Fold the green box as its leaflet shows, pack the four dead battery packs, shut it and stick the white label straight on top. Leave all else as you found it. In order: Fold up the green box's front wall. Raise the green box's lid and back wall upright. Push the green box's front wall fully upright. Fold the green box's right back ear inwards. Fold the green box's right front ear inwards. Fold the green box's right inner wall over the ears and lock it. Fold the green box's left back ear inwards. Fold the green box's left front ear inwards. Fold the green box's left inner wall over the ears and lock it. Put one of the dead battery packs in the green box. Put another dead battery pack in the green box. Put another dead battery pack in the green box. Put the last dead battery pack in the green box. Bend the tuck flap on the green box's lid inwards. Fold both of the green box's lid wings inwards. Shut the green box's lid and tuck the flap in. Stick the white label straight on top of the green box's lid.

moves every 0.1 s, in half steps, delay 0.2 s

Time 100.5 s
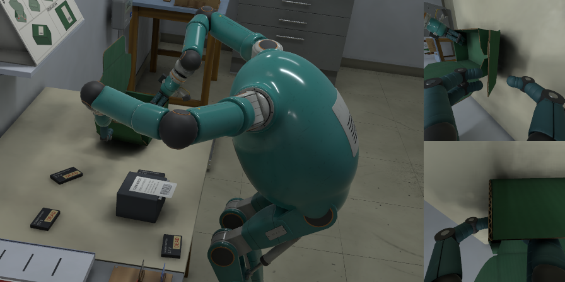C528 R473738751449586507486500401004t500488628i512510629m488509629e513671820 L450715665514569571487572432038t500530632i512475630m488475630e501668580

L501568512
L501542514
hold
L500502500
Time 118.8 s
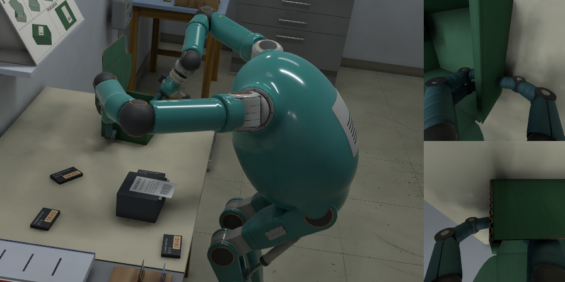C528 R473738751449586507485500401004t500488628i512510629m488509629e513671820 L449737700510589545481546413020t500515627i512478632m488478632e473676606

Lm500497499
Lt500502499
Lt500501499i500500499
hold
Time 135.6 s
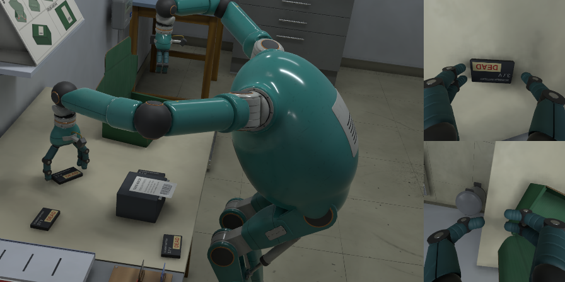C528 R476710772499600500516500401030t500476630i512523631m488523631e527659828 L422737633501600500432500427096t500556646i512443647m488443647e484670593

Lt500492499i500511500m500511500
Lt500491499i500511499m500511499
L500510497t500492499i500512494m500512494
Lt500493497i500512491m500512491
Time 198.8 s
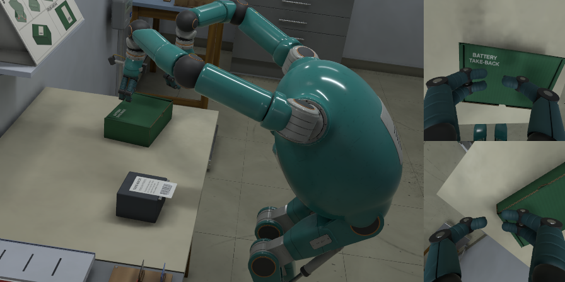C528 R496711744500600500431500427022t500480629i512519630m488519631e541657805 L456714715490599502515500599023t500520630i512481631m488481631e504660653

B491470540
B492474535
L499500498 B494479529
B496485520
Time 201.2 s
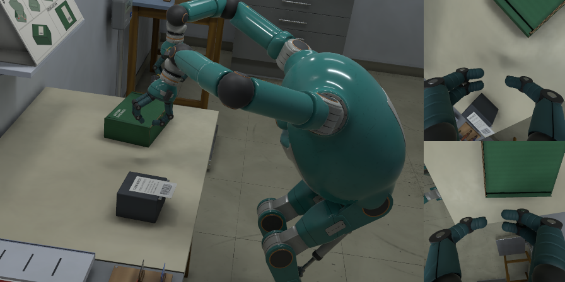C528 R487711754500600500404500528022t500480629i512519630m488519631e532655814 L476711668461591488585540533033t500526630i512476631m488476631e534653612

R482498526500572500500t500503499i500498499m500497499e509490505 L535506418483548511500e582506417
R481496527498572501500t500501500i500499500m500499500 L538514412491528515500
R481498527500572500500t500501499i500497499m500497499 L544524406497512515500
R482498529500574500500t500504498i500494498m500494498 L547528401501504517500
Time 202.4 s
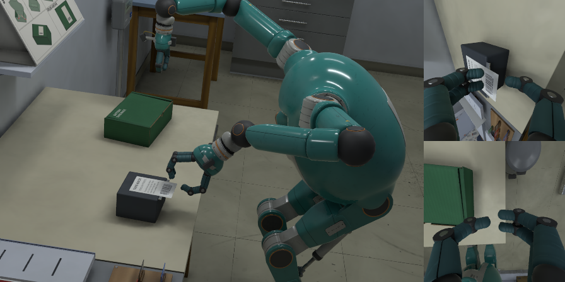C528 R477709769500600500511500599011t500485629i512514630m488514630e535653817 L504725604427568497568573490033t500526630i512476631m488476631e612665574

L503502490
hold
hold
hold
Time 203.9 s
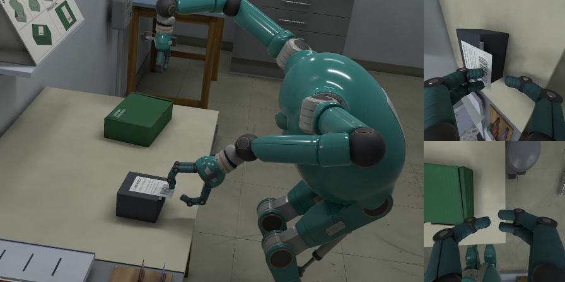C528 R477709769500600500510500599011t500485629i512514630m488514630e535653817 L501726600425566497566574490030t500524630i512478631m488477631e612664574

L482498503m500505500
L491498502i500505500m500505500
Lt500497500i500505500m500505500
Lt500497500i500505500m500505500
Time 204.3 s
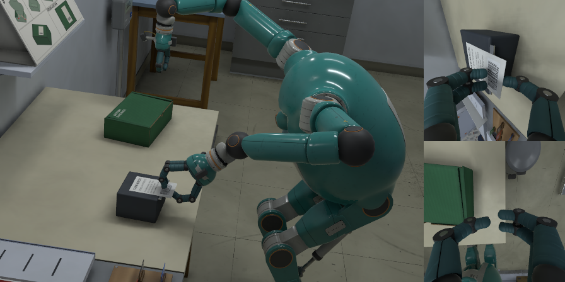C528 R477709769500600500510500599011t500485629i512514630m488514630e535653817 L496725601425566497566574490020t500520630i512482631m488482631e605664573

Lt500496500i500505500m500505500
Lt500496500i500505500m500505500
Lt500496500i500505500m500505500
Lt500496500i500505500m500505500
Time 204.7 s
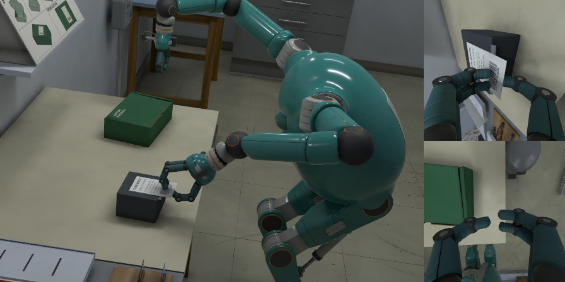C528 R477709769500600500510500599011t500485629i512514630m488514630e535653817 L496725601425566497566574490011t500516630i512488631m488488631e605664573

Lt500496500i500501500m500505500
L500502500t500499499i500502499m500501499
Lt500495495i500506496m500504497
Lt500489492i500511494m500508494
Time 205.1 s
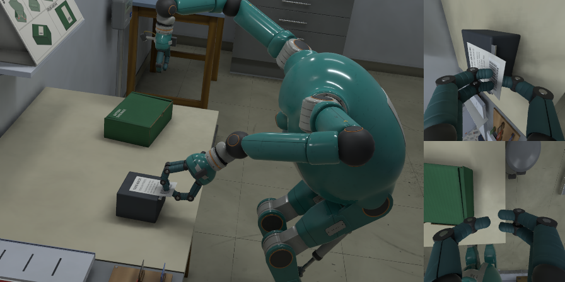C528 R477709769500600500510500599011t500485629i512514630m488514630e535653817 L496725601425566497566575490005t500513631i512490631m488492631e605664573

Lt500486490i500513492m500511493
L502496499t500488492
L503492500i500514493m500512494
L504482499t500492495i500513493
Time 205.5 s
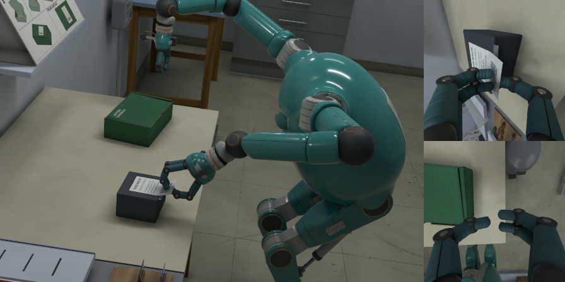C528 R477709769500600500510500599011t500485629i512514630m488514630e535653817 L496724601424565497565575490000t500509627i512491630m488492630e605664573

L509470498t500491495i500513493m500513493
L509454498m500513493e523504500
L504444502e516506501
L499428511499500496500
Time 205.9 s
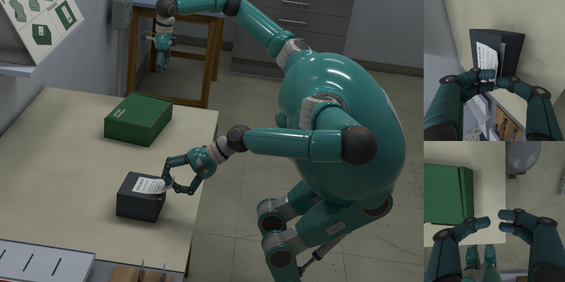C528 R477709769500600500510500599011t500485629i512514630m488514630e535653817 L497719600425566497566574490000t500507627i512495630m488495630e607664573

L492420526500500493500
L483436556500502493500
L472462585
L465480602499502498500
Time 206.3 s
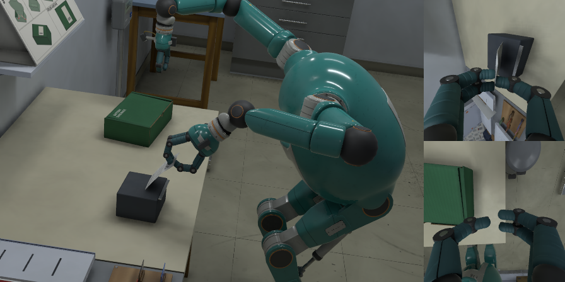C528 R477709769500600500510500599011t500485629i512514630m488514630e535653817 L496703605427569497568572490000t500508627i512495630m488495630e607664573

L466488610499502498500
L465492612
L464492611500502500500e384480536
L464490614500504500500e385474551
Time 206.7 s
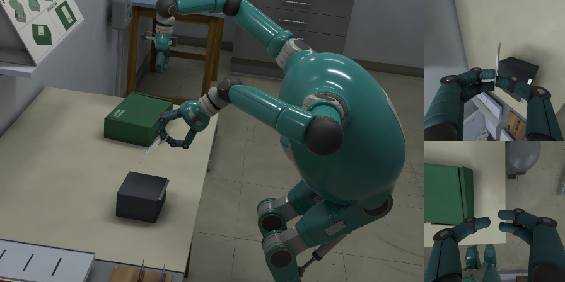C528 R477709769500600500510500599011t500485629i512514630m488514630e535653817 L489699627429570498570571488000t500508627i512495630m488495630e586660575

L464488614500504500500
L465492612500502497500
L470494612500502500500t500491495m500512491
L474502614500504507500e414488579
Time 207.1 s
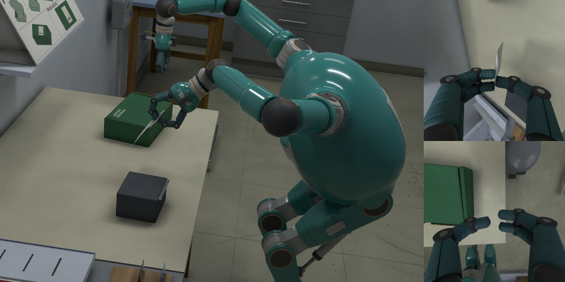C528 R477709769500600500510500599011t500485629i512514630m488514630e535653817 L481697652429571499570570487000t500508627i512495630m488495630e561656585

L480508614503504513500e424492581
L485512615505502516500e428502586
L486514617505504519500e433508590
L485516615505504519500
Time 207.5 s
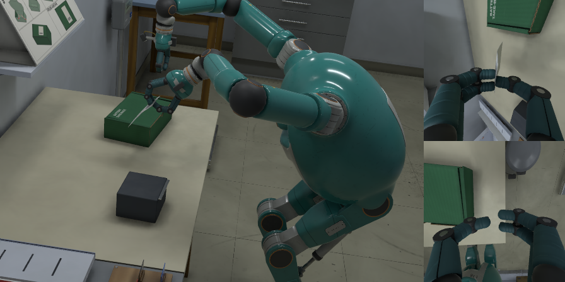C528 R477709769500600500510500599011t500485629i512514630m488514630e535653817 L476698678425566501566574486000t500508627i512495630m488495630e541653602

L485516615503502518500
L487516614503502518500
L488516613505504519500
L491520603506504521500
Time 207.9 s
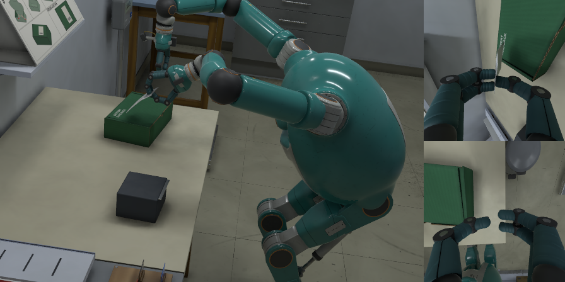C528 R477709769500600500510500599011t500485629i512514630m488514630e535653817 L472701703417556504555583488000t500508627i512495630m488495630e527656624

L493526586506504524500
L496532554505502526500t500491496i500511492m500513490
L501532522507500525500
L504520505505502516500
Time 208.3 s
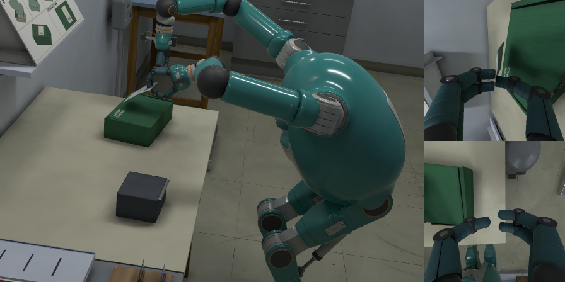C528 R477709769500600500510500599011t500485629i512514630m488514630e535653817 L470706724409541508540591490000t500508627i512495630m488495630e521662645

hold
L500500500500500500500
hold
L500502500
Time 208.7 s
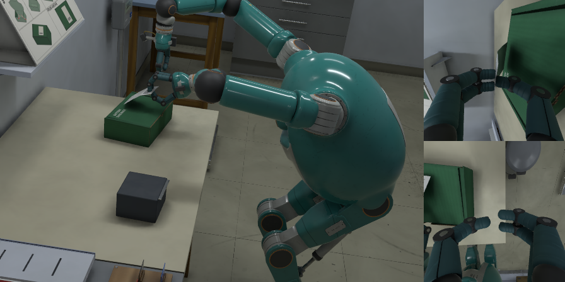C528 R477709769500600500510500599011t500485629i512514630m488514630e535653817 L471709726406532510531595492000t500508628i512495630m488496630e519667649

L502512499500500503500
L504524499
L504526499499500496500
R497502492t500504500i500496500m500496500 L504524499497500487500
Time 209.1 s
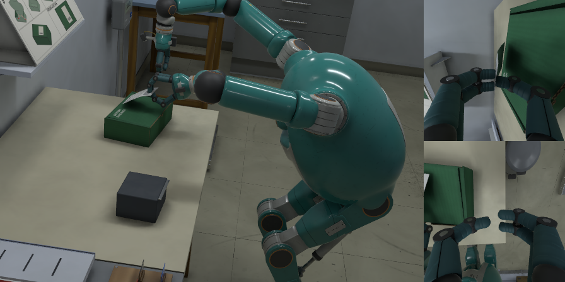C528 R477709769500600500510500599011t500485629i512514630m488514630e535653817 L471711726405531509530595492000t500508628i512495630m488496630e519668649

R479506463t500503499i500498499m500498499 L503518498493500475500
R458512429t500503500i500497500m500497500 L502514499491500462500
R448516413t500503499i500498499m500498499 L499512498489500453500
R447518412t500506497i500495498m500495498 L497510500488500451500
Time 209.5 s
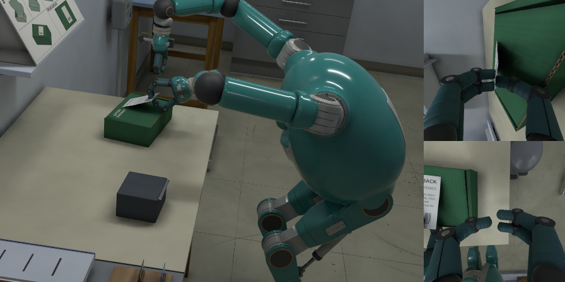C528 R474710764500600500510500599007t500488629i512511630m488512630e533653814 L472716725411544508543589489000t500508628i512495630m488496630e519669649

R450518412t500500499i500499500m500499500 L498508501489500453500
R451518414t500502499i500497499m500497499e462510405 L498508501489500456500
R453522420t500497502i500502501m500501501 L498506501491500462500
R462528431500502503500m500501501 L498504501493500468500
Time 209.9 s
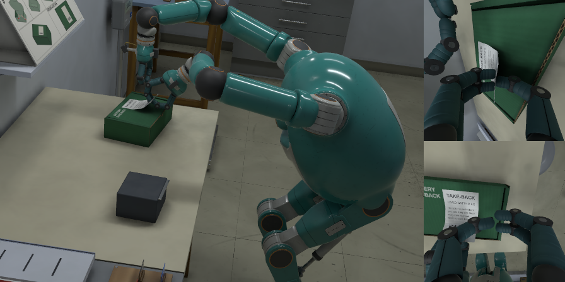C528 R461715742501600500510500599001t500491627i512509629m488509629e519657789 L472719725435576502574564481000t500508628i512495630m488496630e520665651

R476540453t500498502i500502501 L498504501495500474500t500491497m500513489
R492542476 L498504501495500481500
R501536492 L500504500497500490500
R502526499
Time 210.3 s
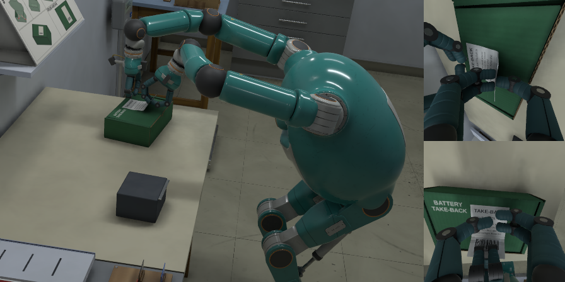C528 R456723731500600500511500599004t500489629i512510630m488510630e515662777 L472721725452588498586547478000t500508628i512495630m488496630e520665655

R500522500500500500500
R500520500
R500516500
Ri500500501m500500501
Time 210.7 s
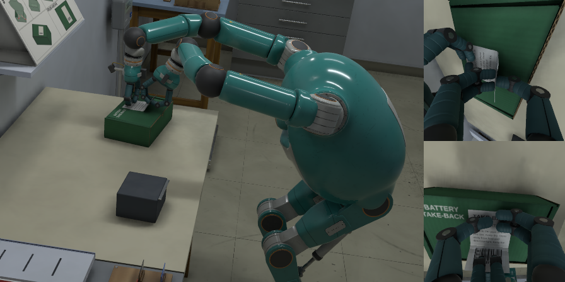C528 R456727730500600500511500599004t500489629i512510630m488510630e514664778 L472721725453588498586545478000t500508629i512495630m488496630e520665655

hold
Rm500500502 L500500500
Ri500500502 Lt500494497i500509494m500511492
R500518500t500499502 Lt500498499i500503498m500504497
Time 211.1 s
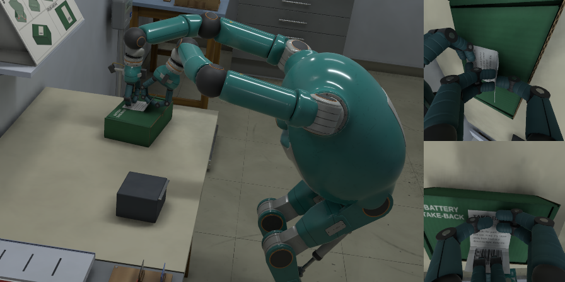C528 R456727730499600500511500599003t500489629i512510630m488510629e514664778 L472721725453588498586546478000t500508629i512495630m488495630e520665655

R500524500m500501502 Lt500501500i500499500m500499500
L504500499498500494500t500502500i500498500m500498500
Ri500500503m500501503 L509500498499500488500t500504500i500496500m500496500
L512498499499500488500t500505501i500496500m500495500
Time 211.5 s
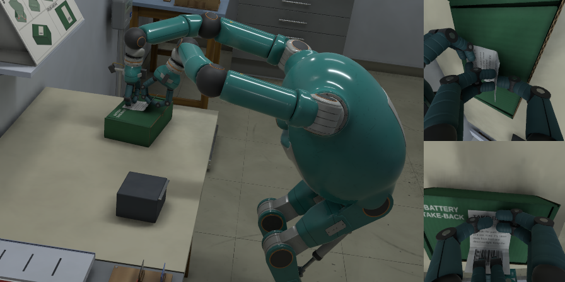C528 R456727730499600500511500599003t500489629i512510630m488510630e514664778 L472721725453588497587545478000t500509629i512494630m488495630e520665655

Rt500499503 L512498499497500490500t500513500i500487499m500487500
L513498497497500490500t500514499i500485499m500488500
Rm500502503 L515498496498500491500t500515498i500487500
R498524504i500503504 L518498497498500494500t500512498i500496500
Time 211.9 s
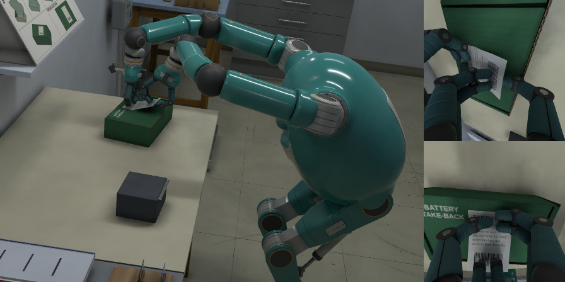C528 R456727730499600500511500599002t500490629i512509630m488509630e514664778 L474721725461592496590538478012t500516631i512486630m488487630e520665656

Rm500504504 L515498496498500494500t500509499i500501501
Rt500497503 L509498498t500506499
R498524504t500496503i500505503m500505504
Ri500505504m500506505 Lt500502499
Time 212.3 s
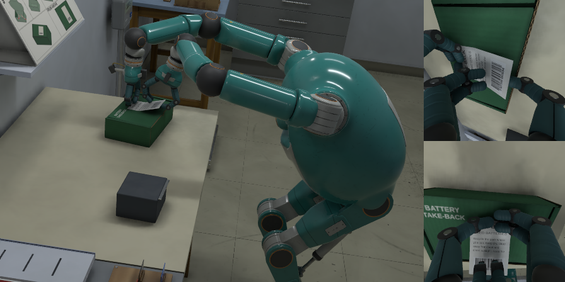C528 R456727730499600500511500599000t500491629i512508630m488508629e514664778 L477721724465593495592533477030t500527630i512479630m488480630e520665656

Ri500506504 Lt500501499
Rt500495504m500507505 Lt500500499
L500498500500500503500t500494500i500503500m500503500
Ri500507504m500508505 L496496501504500515500t500493501
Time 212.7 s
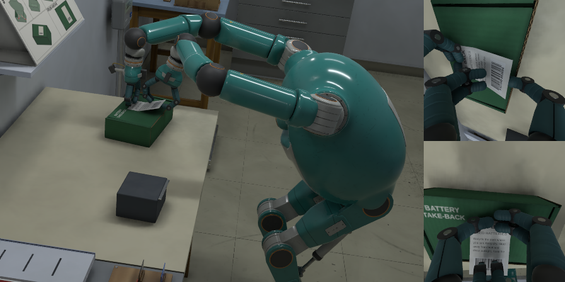C528 R456727730499600500511500599000t500490629i512508630m488508630e514664778 L478721724465594494592533477031t500528629i512480631m488480630e520665656

L493494500506500528500t500493501i500505500m500505500
Rt500494504i500508504 L494494499507498532500t500495500i500504500m500504500
Ri500508505m500508506 L500494500509498531500t500496500i500505500m500505500
Rm500509506 L503498498508500530500t500496500i500505500m500505500
